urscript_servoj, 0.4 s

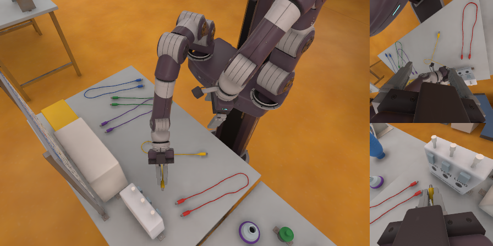R joints -25 53 20 84 -41 -30 20, 556 122 117, 47 58 -66, 77 -64 -1, 14. L joints 0 -2 0 129 20 53 129, 335 131 364, 3 -27 -96, 63 75 -20, 94. Torso joints 775. Base. Camera 744 424 966, -42 -42 -80, -73 68 2
servoj([-0.4369, 0.9305, 0.3491, 1.4713, -0.7103, -0.5186, 0.3412]) # right
rq_move(218) # right
servoj([0.0003, -0.0311, -0.0012, 2.2488, 0.3470, 0.9209, 2.2502]) # left
rq_move(0) # left
set_torso([0.775])
set_base([0.000, 0.000, 0.0000])

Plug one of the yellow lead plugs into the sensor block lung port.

servoj([-0.4361, 0.9431, 0.3416, 1.4598, -0.7219, -0.5121, 0.3545]) # right
rq_move(254) # right
servoj([0.0044, -0.0182, 0.0001, 2.2374, 0.3480, 0.9212, 2.2459]) # left
set_base([-0.001, 0.000, 0.0005])
